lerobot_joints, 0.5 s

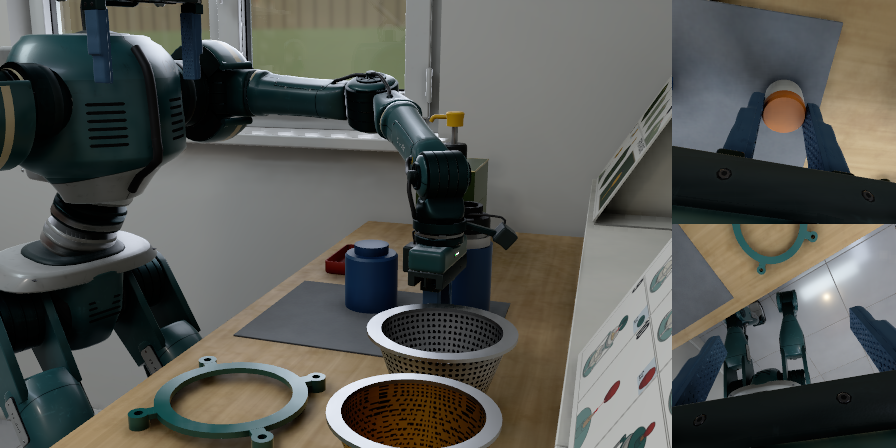R joints 146 39 -113 101 -47 98 -125, 377 -177 378, 0 0 -100, 0 -100 0, 110. L joints 89 15 -106 57 -82 75 -126, 586 108 34, 0 0 -100, 21 -98 1, 35. Torso joints 335. Base. Camera 1041 -704 399, -59 77 -23, 79 61 -1
{"right_j1.pos": 145.9, "right_j2.pos": 39.5, "right_j3.pos": -113.1, "right_j4.pos": 100.6, "right_j5.pos": -46.9, "right_j6.pos": 98.1, "right_j7.pos": -124.6, "right_grip.pos": 100, "left_j1.pos": 88.6, "left_j2.pos": 14.6, "left_j3.pos": -106.1, "left_j4.pos": 57.2, "left_j5.pos": -82.0, "left_j6.pos": 75.2, "left_j7.pos": -126.0, "left_grip.pos": 32, "t1.pos": 335.0, "forward.pos": 0.0, "left.pos": 0.0, "turn_left.pos": 0.0}

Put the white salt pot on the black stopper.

{"right_j1.pos": 145.9, "right_j2.pos": 39.5, "right_j3.pos": -113.1, "right_j4.pos": 100.7, "right_j5.pos": -46.9, "right_j6.pos": 98.1, "right_j7.pos": -124.6, "right_grip.pos": 100, "left_j1.pos": 94.2, "left_j2.pos": 18.2, "left_j3.pos": -104.2, "left_j4.pos": 62.1, "left_j5.pos": -80.3, "left_j6.pos": 80.2, "left_j7.pos": -125.2, "left_grip.pos": 0, "t1.pos": 335.1, "forward.pos": -0.1, "left.pos": 0.1, "turn_left.pos": 0.0}
